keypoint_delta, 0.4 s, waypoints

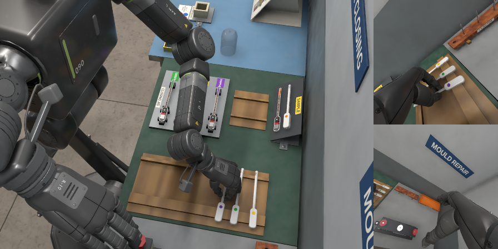R -133 609 272, 0 100 0, 93 0 -35, 96, tips 15 -12 123, 21 106 124, 4 106 125, -13 107 122, -28 104 102. L 102 1086 573, 4 100 -1, -98 4 20, 4, tips 14 -36 125, 24 -54 127, 7 -55 126, -10 -41 59, -21 -41 53. Base. Camera 1102, 0 80 60, 100 0 0

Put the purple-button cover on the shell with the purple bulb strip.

R500500500501500500501500500 L499464534504499499495500501t501490497i499505498m500504498r500499500l501500500 B500500500
